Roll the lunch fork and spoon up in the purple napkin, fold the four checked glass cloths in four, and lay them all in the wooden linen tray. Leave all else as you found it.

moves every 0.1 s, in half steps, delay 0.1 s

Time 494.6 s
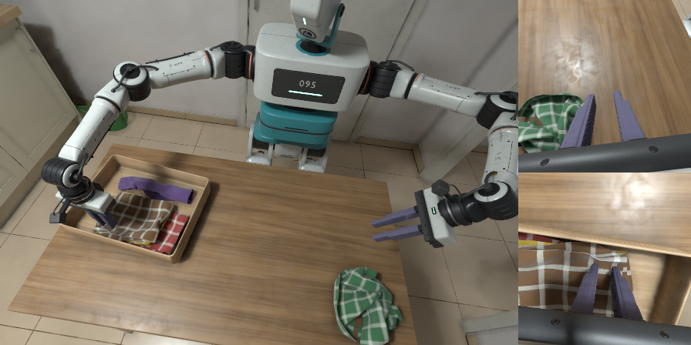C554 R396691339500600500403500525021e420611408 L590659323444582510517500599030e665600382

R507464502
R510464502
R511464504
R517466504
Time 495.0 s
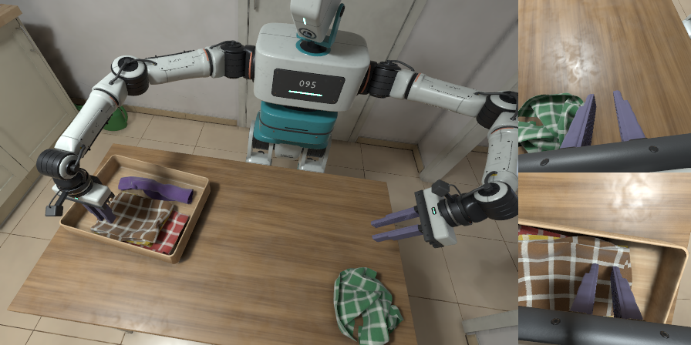C554 R398683339500600500403500525021e419607411 L590659323444582510517500599030e665600382

R522470507
R524470506e496480514
R524470506
R524470506
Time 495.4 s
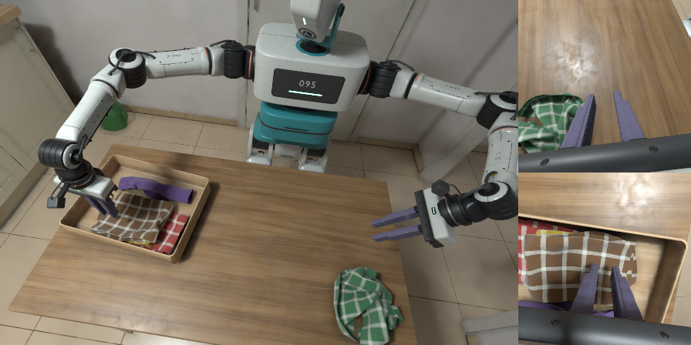C554 R403676341500600500403500525021e418603414 L590659323444582510517500599030e665600382

R524472506
R525472508
R525470508
R521472506
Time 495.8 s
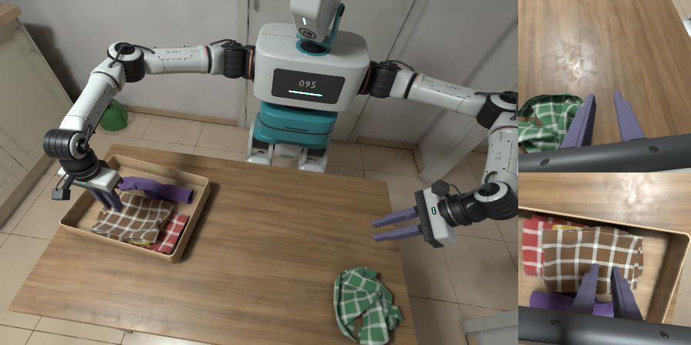C554 R408671342500600500403500525021e418602416 L590659323444582510517500599030e665600382

R513482502
hold
hold
hold
L502512496494494492497
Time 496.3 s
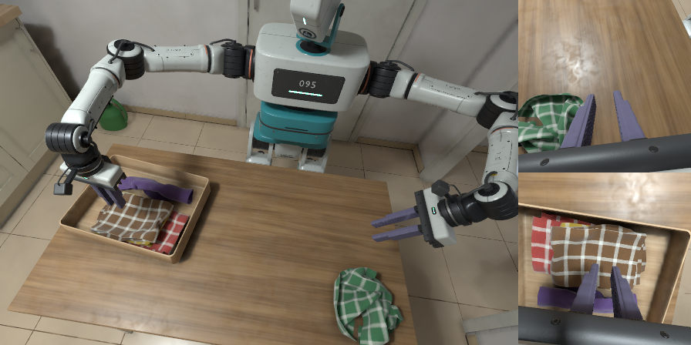C554 R410668342500600500403500525021e417601417 L590659323444582510517500599030e665600382

L501526492487490485500
L501528489482490481500
L501526489482490481500
L502526490483488483500
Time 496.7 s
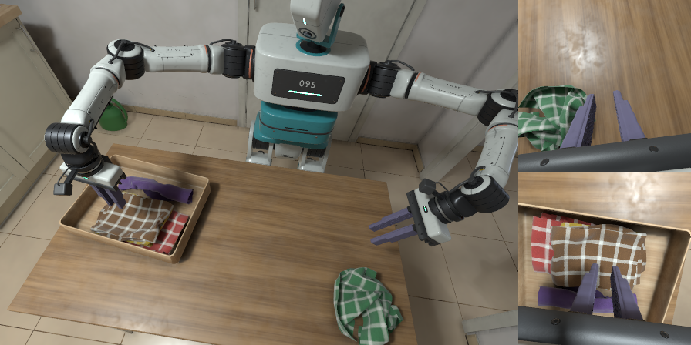C554 R410668342500600500403500525021e417601417 L590664321453588497511509599027e666598383

L502526490483488483492
L502526490483490480500
L501524489483490480494
L501524489483490483500
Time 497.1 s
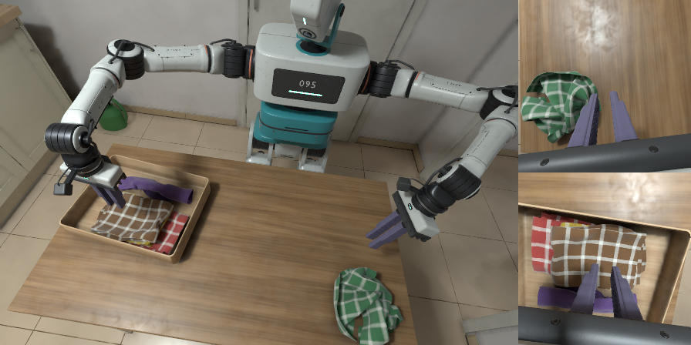C554 R410668342500600500403500525021e417601417 L590670319467593482505520598013e665596383

L504526489483490483497
L505524490484490482500
L502522490484488482500e482498481
L502524490482488481500e483504480
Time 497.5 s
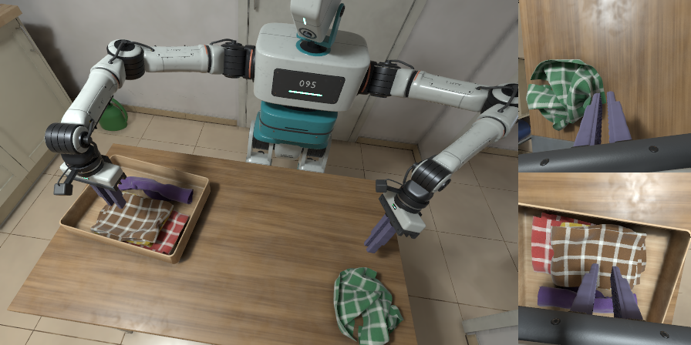C554 R410668342500600500403500525021e417601417 L591675316482593469501532595010e661594380

L503524492482490481496
L503522492484490482500
L502520490484490485497
L500512494489494491500e483508483
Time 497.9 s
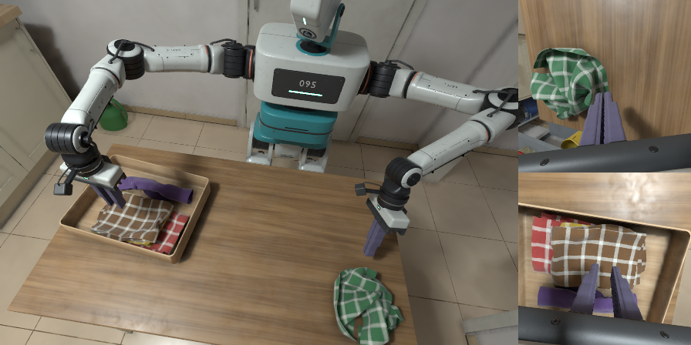C554 R410668342500600500403500525021e417601417 L592681314498590456498544590000e656594375

L502504499
hold
hold
L501514492
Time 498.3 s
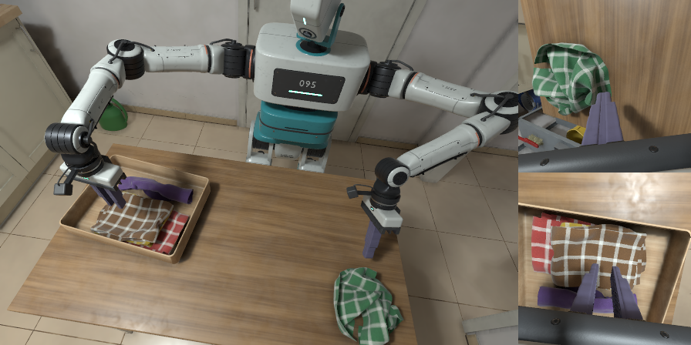C554 R410668342500600500403500525021e417600417 L592682314501588453498547588000e655595374

L503526485
L503530482
L503528482
L503528482
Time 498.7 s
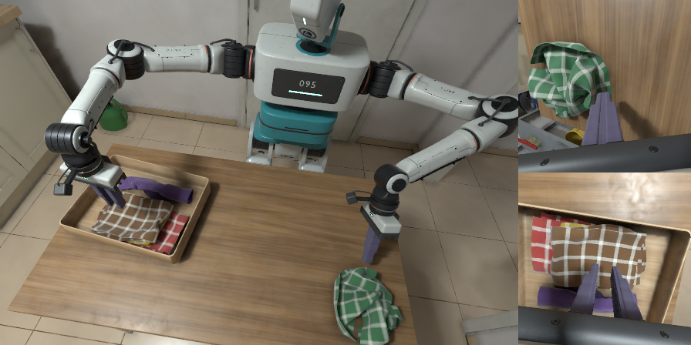C554 R410668342500600500403500525021e417600417 L592686311501588453498547588000e654597372

L501528483e495522491
L500528482e494532490
L500526482e495528491
L501516489
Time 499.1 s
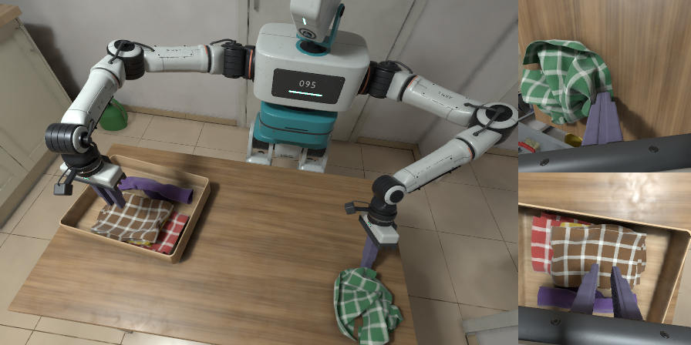C554 R410668343500600500403500525021e417601417 L593693307501589454498546589000e653604370

hold
L500500500
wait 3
L500502500
hold
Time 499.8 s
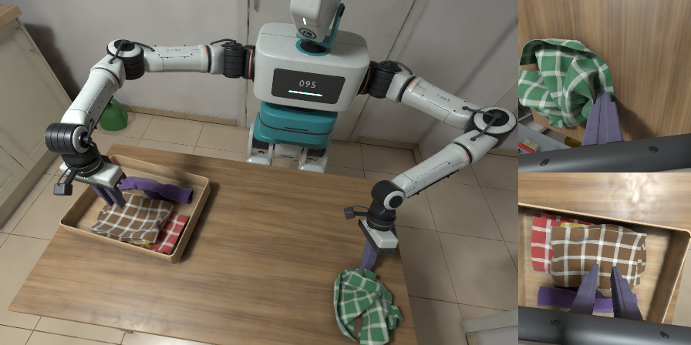C554 R410668342500600500403500525021e417601417 L593695305501588453498547588000e653604370

L500502500
L500502500
L500502500
L500502500
L501502502
L501502507
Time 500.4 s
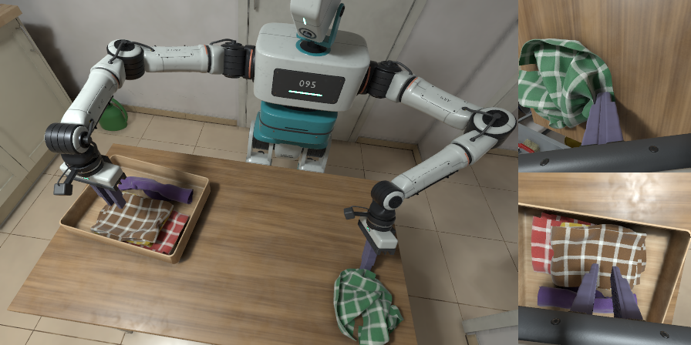C554 R410668342500600500403500525021e417601417 L593695305501588453498547588000e653604370

L499504511
L499502514
L500504516
L500504513
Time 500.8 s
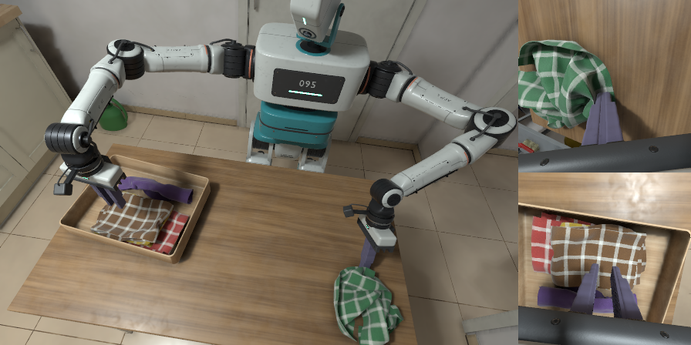C554 R410668342500600500403500525021e417601417 L592695308501588453498547588000e653605370

L500502516
L500504516
L500504513
L502504514
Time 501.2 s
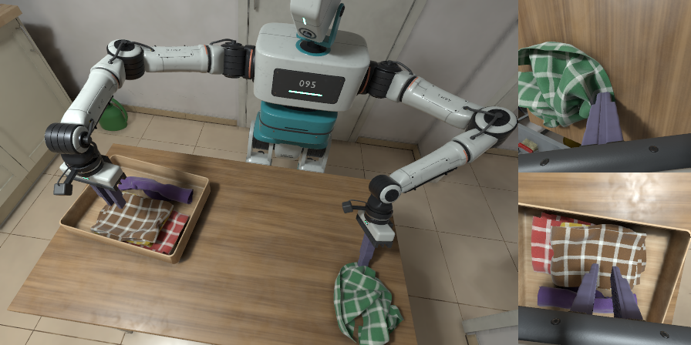C554 R410668343500600500403500525021e417601417 L592695311500588453498547588000e654605371

L502504514
L500504516
L500504516
L500504516
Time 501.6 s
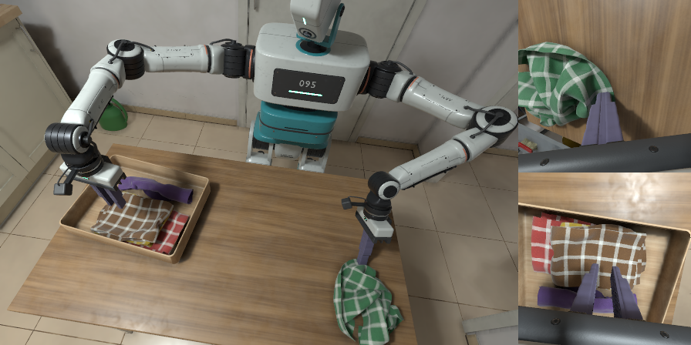C554 R410668343500600500403500525021e417601417 L592695314501588453498547588000e656605372

L500504516
L502504514
L502506514
L500506516
